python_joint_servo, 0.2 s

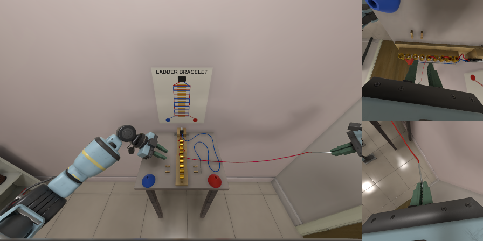R joints 55 66 -18 52 75 -88 -97, 457 -688 167, 27 15 -95, 91 -35 20, 3. L joints 55 31 -45 91 84 -73 117, 486 82 110, -1 -71 -71, 98 -13 12, 25. Torso joints 488. Base. Head 0 40. Camera 137 0 621, 77 0 -64, 0 -100 0
right.servo_j([0.958, 1.156, -0.309, 0.916, 1.310, -1.533, -1.698])
right.gripper.move(0.003)
left.servo_j([0.953, 0.534, -0.779, 1.592, 1.458, -1.277, 2.039])
left.gripper.move(0.025)
torso.move(0.488)
base.move(0.000, 0.000, 0.000)
head.move(0.000, 0.699)

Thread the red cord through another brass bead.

right.servo_j([0.957, 1.156, -0.308, 0.918, 1.310, -1.532, -1.697])
right.gripper.move(0.000)
